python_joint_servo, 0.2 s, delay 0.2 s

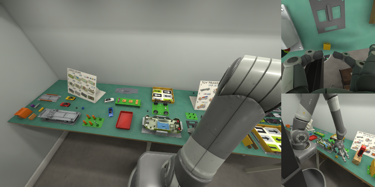R joints 21 19 -21 138 0 27 50, 323 -251 67, -2 -7 -100, -26 -96 7, 27, tips 0 -27 158, 30 124 157, 0 24 160, -30 123 159. Torso joints 740. Base. Camera 21 163 812, 70 5 -71, 8 -100 0
arm.servo_j([0.374, 0.325, -0.362, 2.401, 0.003, 0.477, 0.880])
arm.gripper.move(0.027)
arm.move_thumb(0.000, -0.027, 0.158)
arm.move_index(0.030, 0.124, 0.157)
arm.move_middle(0.000, 0.024, 0.160)
arm.move_ring(-0.030, 0.123, 0.159)
torso.move(0.740)
base.move(0.000, 0.000, 0.000)

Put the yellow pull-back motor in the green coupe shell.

arm.servo_j([0.423, 0.408, -0.310, 2.405, 0.103, 0.372, 0.877])
arm.gripper.move(0.028)
arm.move_thumb(0.000, -0.027, 0.157)
arm.move_ring(-0.030, 0.124, 0.157)
